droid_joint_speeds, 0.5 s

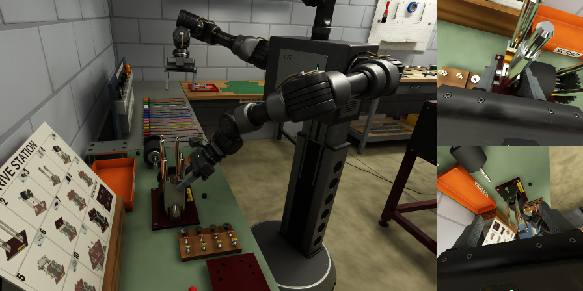R joints 125 70 -107 125 -67 19 95, 454 -333 1123, 25 40 -88, -84 54 0, 100. L joints 91 9 -121 96 -34 -44 -35, 633 8 910, 70 -26 -67, -35 -94 0, 44. Torso joints 763. Camera 951 666 1394, -52 -74 -43, -83 56 4

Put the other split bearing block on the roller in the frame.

[-0.36, -0.15, -0.07, 0.20, 0.34, -0.47, -0.75, 0.51, 0.17, 0.24, 0.20, 0.56, -0.45, -0.06, 0.70, 0.24, 0.001]
